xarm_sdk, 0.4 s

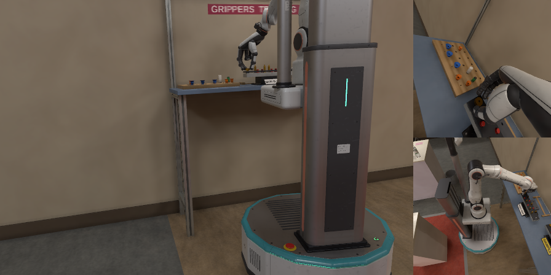R 546 163 958, 1 1 -100, 73 68 1, 30, tips 21 41 177, 34 92 178, 9 93 178, -14 57 94, -30 55 84. Base. Camera -1203 552 934, 97 -7 -21, -9 -100 -5
arm.set_servo_cartesian([545.6, 162.7, 957.6, 179.2, -0.1, 133.1])
arm.set_gripper_position(188)
arm.move_thumb(21.2, 41.0, 176.8)
arm.move_index(34.1, 92.4, 178.3)
arm.move_middle(9.0, 92.5, 177.9)
arm.move_ring(-14.0, 57.2, 93.7)
arm.move_little(-30.1, 55.4, 84.1)
base.move(0.0, 0.0, 0.0)

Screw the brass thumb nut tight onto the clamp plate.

arm.set_servo_cartesian([544.3, 163.0, 955.7, 178.7, -0.3, 133.5])
arm.set_gripper_position(99)
arm.move_thumb(21.3, 47.0, 176.8)
arm.move_index(34.1, 82.7, 178.4)
arm.move_middle(9.0, 84.5, 177.9)
arm.move_ring(-14.2, 57.1, 93.0)
arm.move_little(-29.9, 55.5, 84.0)
base.move(0.1, 0.0, 0.0)
